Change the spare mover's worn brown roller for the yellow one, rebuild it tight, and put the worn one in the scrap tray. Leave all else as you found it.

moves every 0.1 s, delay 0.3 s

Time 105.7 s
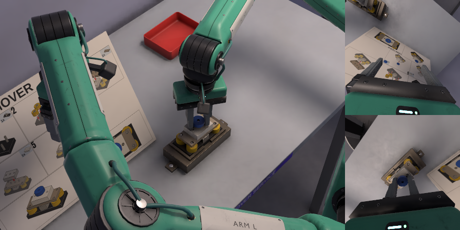C549 R508749457499600500401499490028e557687535 L444712428500600500458500409110e480668343

R502499500500554499500
R502499500499554499500e501490497
R502499500499554500500
R502499500500554499500
R502499500500554499500
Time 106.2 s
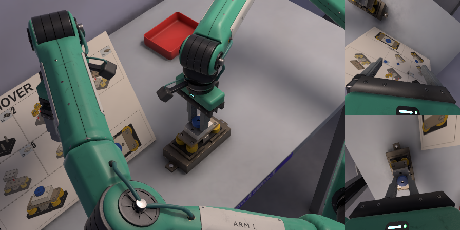C549 R508749457499600500441499581028e557682534 L444712428500600500458500409110e480668343

R502499500499555499500e501489496
R502499500499555500500
R502499500500554500500
R502499499500554500500
R502499499499554500500e501487493
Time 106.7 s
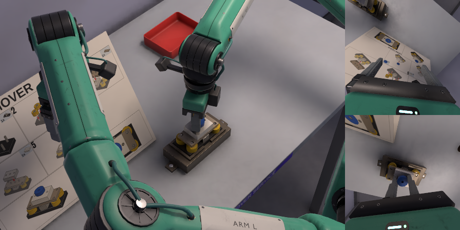C549 R508749457499600500540501592028e558675532 L444712428500600500458500409110e480668343

R502499499499554500500
R502500499499555500500
R502500499499551500500
R502500499499531500500
R502499499500510500500
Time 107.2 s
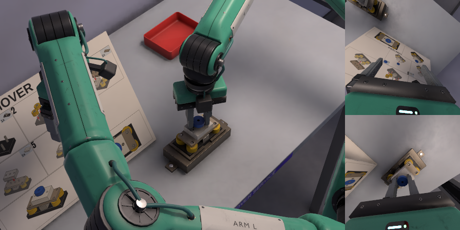C549 R508749457498600500599501512028e560668529 L444712428500600500458500409110e480668343

hold
hold
R502500499499500499510
R502499499499500499509
R501499499500499500500
R500499500
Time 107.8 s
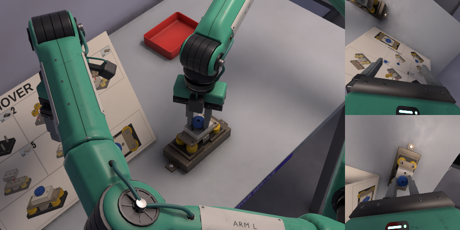C549 R508749457498600500596502474028e560664527 L444712428500600500458500409110e480668343

R501500500500488500500
R501500500500467500500
R501499501500453500500e498513506
R501499500500450500500
R501499500500449501500
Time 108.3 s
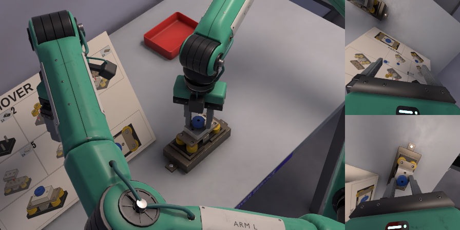C549 R508749456499600500598501481037e560665528 L444712428500600500458500409110e480668343

R501499500500448501500
R502499500501449501500
R501500500500449501500e497512503
R501500500500449500500
R501499500500449500500
